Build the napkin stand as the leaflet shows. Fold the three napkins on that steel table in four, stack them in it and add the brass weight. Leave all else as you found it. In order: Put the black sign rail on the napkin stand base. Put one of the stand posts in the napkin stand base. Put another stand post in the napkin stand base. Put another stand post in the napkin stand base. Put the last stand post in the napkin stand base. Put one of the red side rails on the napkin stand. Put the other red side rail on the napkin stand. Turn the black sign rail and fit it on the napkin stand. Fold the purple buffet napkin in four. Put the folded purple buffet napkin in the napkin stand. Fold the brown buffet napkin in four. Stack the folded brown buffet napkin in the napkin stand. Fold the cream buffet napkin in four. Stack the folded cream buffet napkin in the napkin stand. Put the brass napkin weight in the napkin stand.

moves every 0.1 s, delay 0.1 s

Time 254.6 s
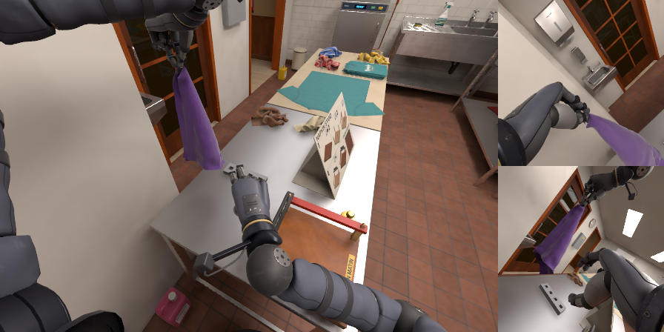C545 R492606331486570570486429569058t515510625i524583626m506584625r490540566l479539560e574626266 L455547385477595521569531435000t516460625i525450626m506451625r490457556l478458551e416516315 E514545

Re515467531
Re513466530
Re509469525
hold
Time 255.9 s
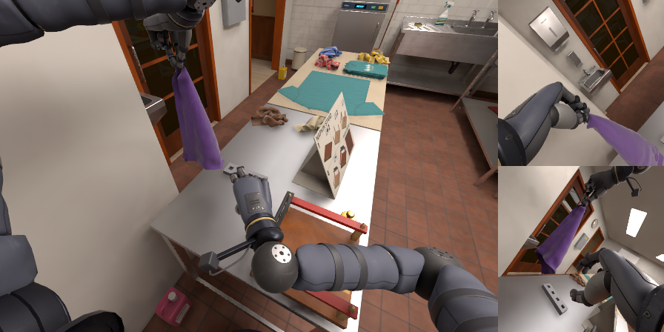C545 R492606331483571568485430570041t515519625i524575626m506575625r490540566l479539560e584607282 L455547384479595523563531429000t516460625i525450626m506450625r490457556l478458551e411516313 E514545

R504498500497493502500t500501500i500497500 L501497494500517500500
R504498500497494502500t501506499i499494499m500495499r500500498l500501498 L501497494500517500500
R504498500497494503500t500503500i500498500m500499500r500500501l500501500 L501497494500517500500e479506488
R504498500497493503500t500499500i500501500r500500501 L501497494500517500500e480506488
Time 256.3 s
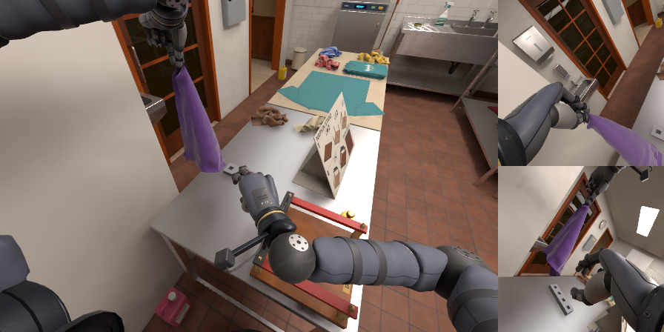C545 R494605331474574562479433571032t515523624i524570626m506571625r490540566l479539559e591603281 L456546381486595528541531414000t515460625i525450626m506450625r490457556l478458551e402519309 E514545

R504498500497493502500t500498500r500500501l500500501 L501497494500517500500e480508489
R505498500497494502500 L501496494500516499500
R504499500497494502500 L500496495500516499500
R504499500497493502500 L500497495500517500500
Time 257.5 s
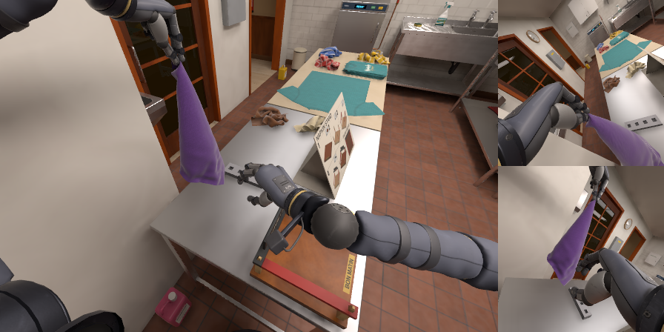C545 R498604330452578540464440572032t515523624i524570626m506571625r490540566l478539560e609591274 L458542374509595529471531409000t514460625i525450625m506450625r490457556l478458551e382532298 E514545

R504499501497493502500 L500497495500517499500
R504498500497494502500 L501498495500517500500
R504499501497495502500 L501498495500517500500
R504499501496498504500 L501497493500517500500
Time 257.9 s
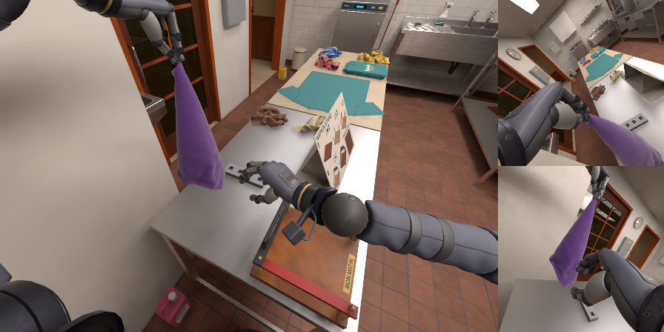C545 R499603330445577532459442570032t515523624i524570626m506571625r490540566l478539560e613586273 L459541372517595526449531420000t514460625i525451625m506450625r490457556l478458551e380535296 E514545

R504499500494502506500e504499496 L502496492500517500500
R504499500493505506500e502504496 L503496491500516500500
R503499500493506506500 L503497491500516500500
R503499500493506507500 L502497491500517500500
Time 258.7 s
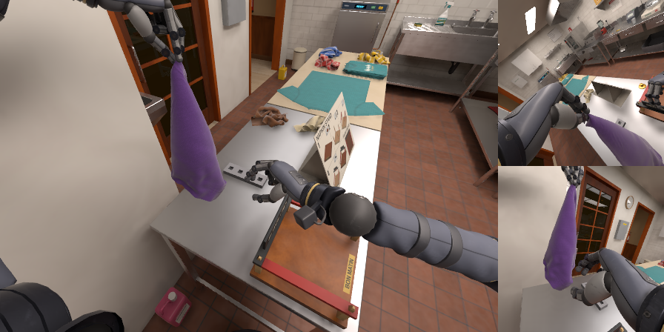C545 R502602330434571524477450584032t515523624i524570626m506571625r490540566l478539560e614590269 L461538364527595515416531455000t514459625i524451625m506450626r490457556l478458551e380538298 E514545

R503499500493507507500 L503497491500517500500
R503500500493506507500 L503498491500517500500
R503500501492506507500 L503498491500517500500
R503500501492506507500 L503498491500517500500
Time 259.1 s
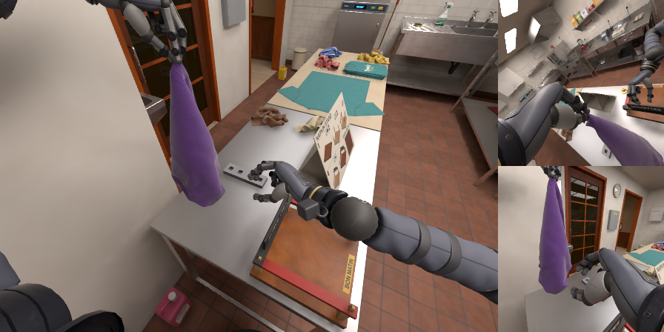C545 R503602330429566524491458590032t515523624i524570626m506571625r490540566l478539560e613595266 L462537360530595508408531478000t513459625i524451625m506449626r490457556l478458551e382538301 E514545

R503500500493506506500 L504497491500516500500
R504499500493506506500 L503498490499516500500t503487496
R503499500493506507500 L503498490500517500500e510495509
R503499500493507507500 L503498491500517500500
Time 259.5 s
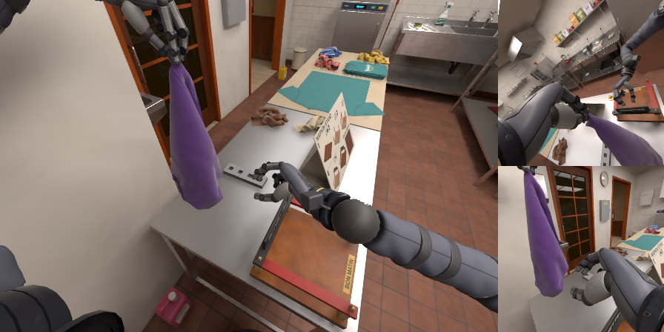C545 R505602331425562523503468595032t515523624i524570626m506571625r490540566l478539560e612599264 L464536356531595500405531501000t513459625i524451625m506449626r490457556l478458551e386538305 E514545

R503500500493507507500e498505498 L504497491500517500500
R504500501493506507500 L504498491500517500500
R504500501493506506500 L504498491500517500500
R503499500493506506500 L504498491500516500500
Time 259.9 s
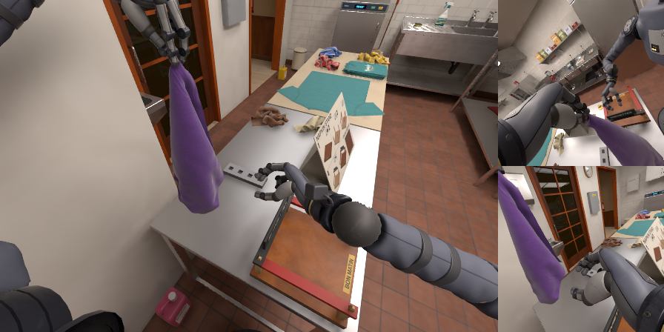C545 R506601331421556524515479597032t515523624i524570626m506571625r490540566l478539560e611601263 L465535351530595492409531526000t513459625i524452625m506449626r490457556l478458551e391536309 E514545

R503499500493506507500 L504497490500516501500
R503500500493506507500 L503497490499517501500
R503500500493506507500 L503498491499516500500e515495510
R503499500494505505500 L503498493500513500500e511495506
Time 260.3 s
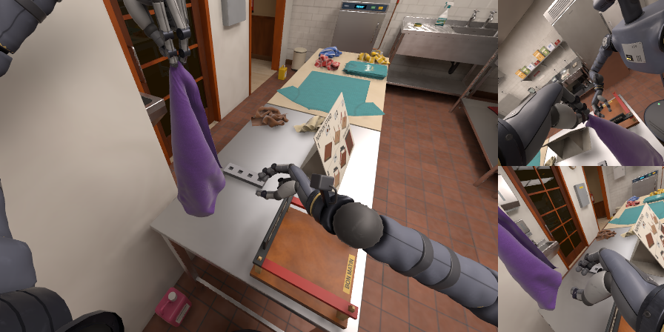C545 R507601331418550526526492596032t515523624i524570626m506571625r490540566l478539560e610604262 L466534347527595485418531548000t513459625i524452625m506449626r490457556l478458551e397535314 E514545

R502499500496504504500 L502498494500510500500
R500500500498502502500 L501499497500505500500
hold
R500500500
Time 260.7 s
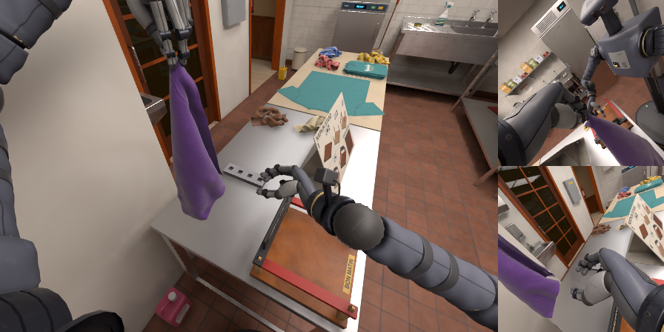C545 R508600331416547528532500595032t515523624i524570626m506571625r490540566l478539560e609606262 L467534345525595481426531559000t513459625i524452625m506449626r490457556l478458551e401534316 E514545

hold
hold
hold
hold
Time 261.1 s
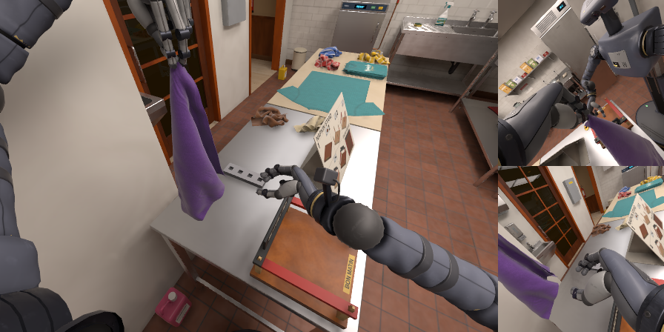C545 R508600331416547528532500595032t515523624i524570626m506571625r490540566l478539560e609606261 L467534345525595481426531559000t513459625i524452625m506449626r490457556l478458551e401534316 E514545

hold
hold
hold
hold
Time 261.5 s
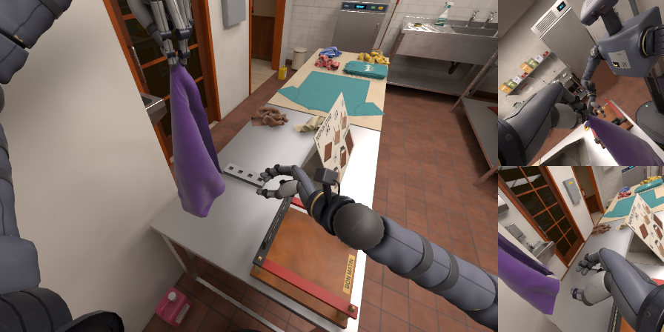C545 R508600331416547528531500595032t515523624i524570626m506571625r490540566l478539560e609606262 L467534345525595481426531559000t513459625i524452625m506449626r490457556l478458551e401534316 E514545

hold
hold
hold
hold
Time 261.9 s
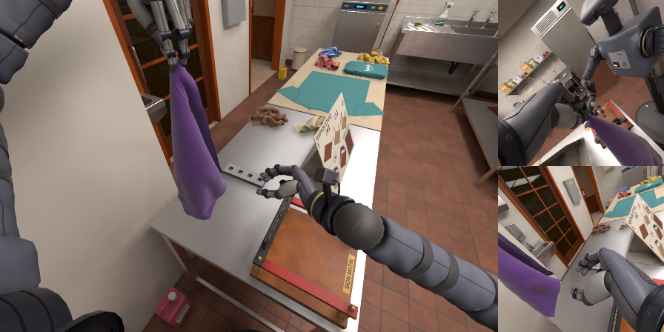C545 R508600331416547528531500595032t515523624i524570626m506571625r490540566l478539560e609606262 L467534345525595481426531559000t513459625i524452625m506449626r490457556l478458551e401534316 E514545

hold
hold
hold
hold
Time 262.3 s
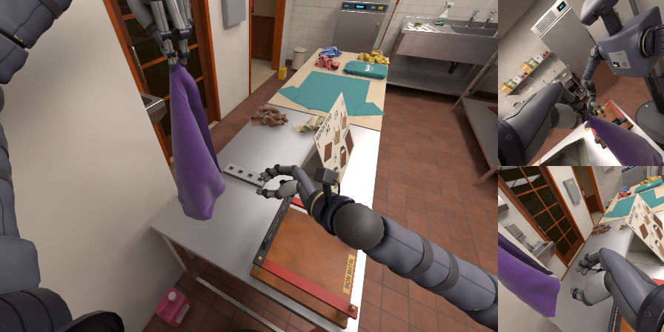C545 R508600331416547528531500595032t515523624i524570626m506571625r490540566l478539560e609606262 L467534345525595481426531559000t513459625i524452625m506449626r490457556l478458551e401534316 E514545

hold
hold
hold
hold
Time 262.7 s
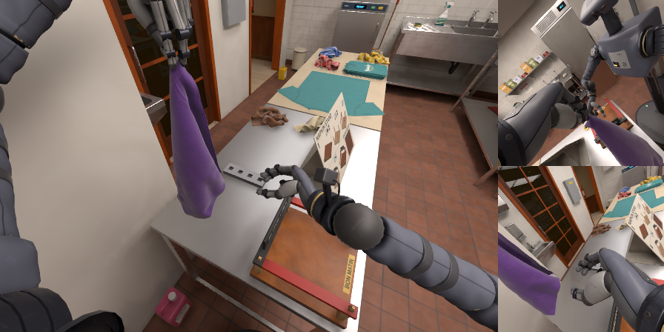C545 R508600331416547528531500595032t515523624i524570626m506571625r490540566l478539560e609606262 L467534345525595481426531559000t513459625i524452625m506449626r490457556l478458551e401534316 E514545

hold
hold
hold
hold
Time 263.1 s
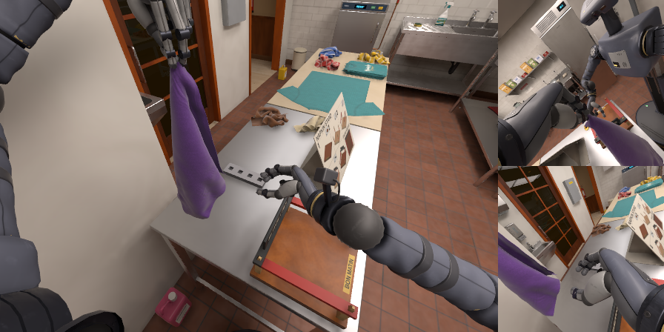C545 R508600331416547528531500595032t515523624i524570626m506571625r490540566l478539560e609606262 L467534345525595481426531559000t513459625i524452625m506449626r490457556l478458551e401534316 E514545

hold
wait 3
Rt500498501i500503501m500498499
Rt499489502i498512502m499487492
Rt500477501i497525501m499476475
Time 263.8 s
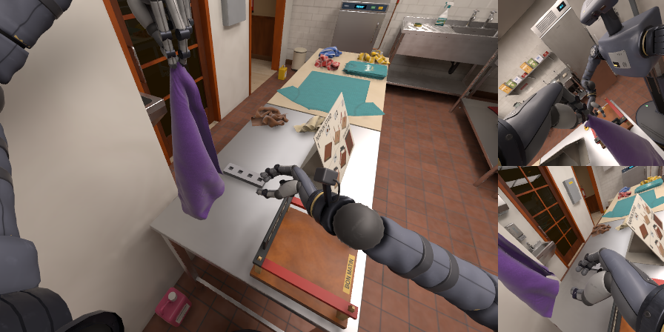C545 R508600331416547528531500595033t515523624i524571626m506571625r490540566l478539560e609606262 L467534345525595481426531559000t513459625i524452625m506449626r490457556l478458551e401534316 E514545

Rt500473499i495528498m499478461
Rt501479498i494519497m501487464
Rt501487498i495511497m501496478
Rt500492498i497505498m501498492
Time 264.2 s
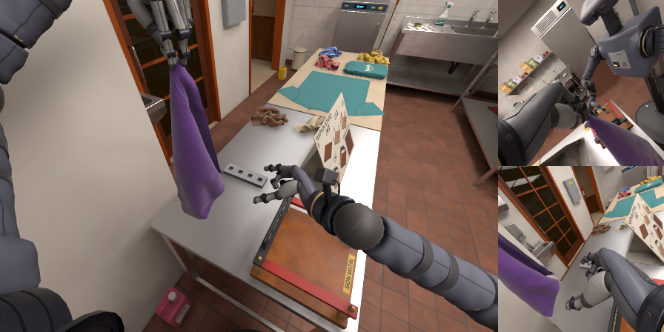C545 R508600331416547528531500595062t515496625i519601626m506544586r490540566l478539560e609606262 L467534345525595481426531559000t513459625i524452625m506449626r490457556l478458551e401534316 E514545

Rm500500494
hold
hold
hold
